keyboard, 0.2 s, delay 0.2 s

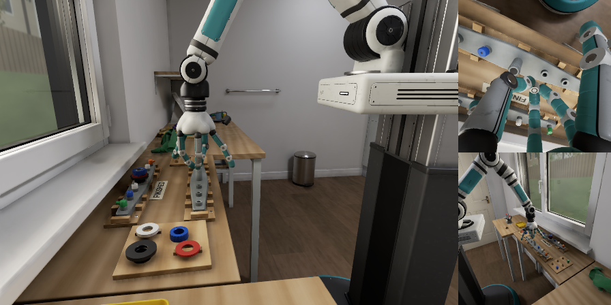R -91 207 670, 0 100 1, -39 1 -92, 9, tips 0 -12 145, 94 -30 143, 7 10 146, -8 10 146, -100 -32 140. Base. Camera 300, 0 25 97, 100 0 0

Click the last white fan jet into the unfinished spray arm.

> d1 f3 s2 z11 index -2 0 1
